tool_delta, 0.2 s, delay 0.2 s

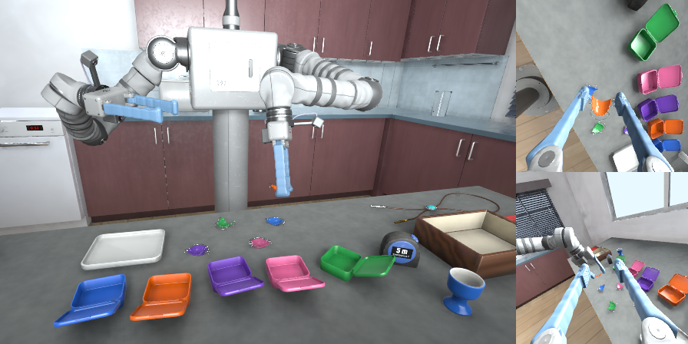R -206 73 612, 97 10 -22, -23 15 -96, 50. L 72 257 629, 10 96 -26, -23 -23 -95, 54. Camera 366, 1 33 95, 100 -3 0

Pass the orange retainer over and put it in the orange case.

R501522526496497529500 L475541475490464483495
